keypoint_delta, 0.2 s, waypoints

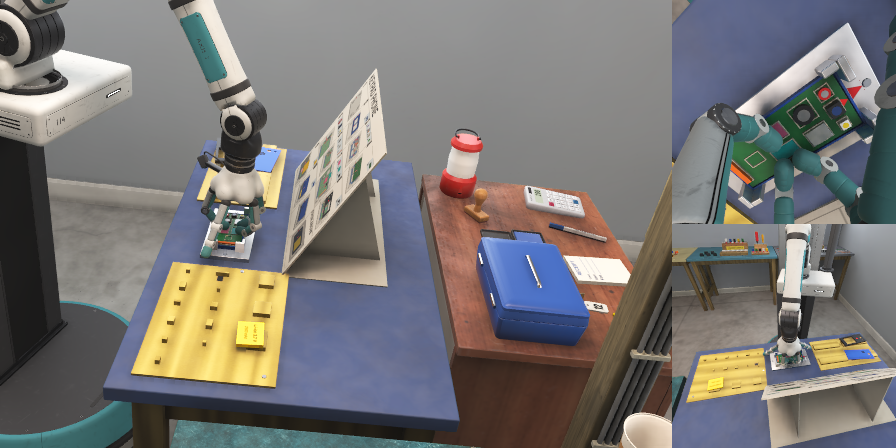R -123 771 1238, -4 100 3, 100 4 -3, 16, tips 0 -16 132, 112 -37 129, 9 13 132, -9 13 132, -111 -36 131. Base. Camera 786, 6 51 86, 99 -12 0

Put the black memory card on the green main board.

R501496498505501501496501501t500500500i500500500m500500500r499501500l498499498 B500500500
